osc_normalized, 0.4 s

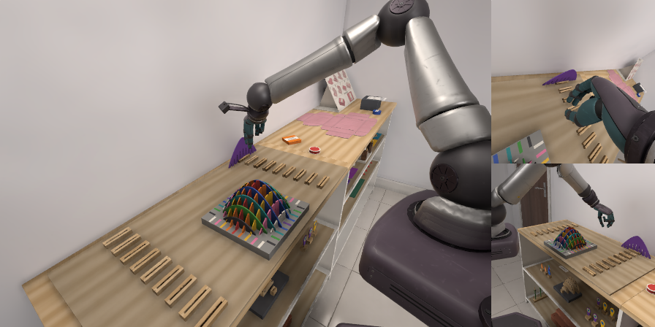R 652 12 174, 11 -2 -99, 83 -54 11, 14, tips 16 32 124, 24 61 125, 7 61 125, -10 40 66, -22 39 60. Base. Camera 14 503 524, 71 -52 -48, -61 -79 -5

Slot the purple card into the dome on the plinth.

[0.387, -0.210, -0.038, -0.043, -0.064, 0.458, 0.71, 0.000, 0.000, 0.000, 0.000, 0.000, 0.000, 0.000, 0.000, 0.000, 0.000, 0.000, 0.000, 0.000, 0.000, 0.000, 0.000, 0.000, 0.000]
